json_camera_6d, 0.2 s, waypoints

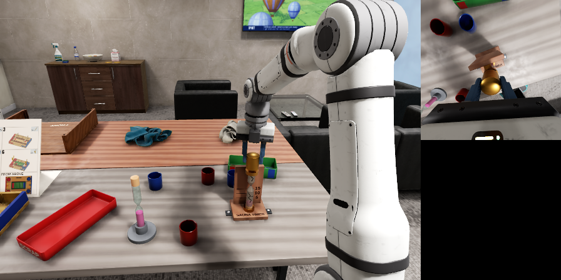R 136 61 834, 0 91 42, 98 9 -18, 41. Camera 620, 1 -91 -42
{"arm": {"position": [0.136, 0.061, 0.834], "rotation": [0.204, -0.413, 0.888, 0.979, 0.088, -0.184], "gripper": 0.041}}

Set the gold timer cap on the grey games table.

{"arm": {"position": [0.136, 0.061, 0.834], "rotation": [-0.004, -0.423, 0.906, 1.000, 0.001, 0.005], "gripper": 0.031}}
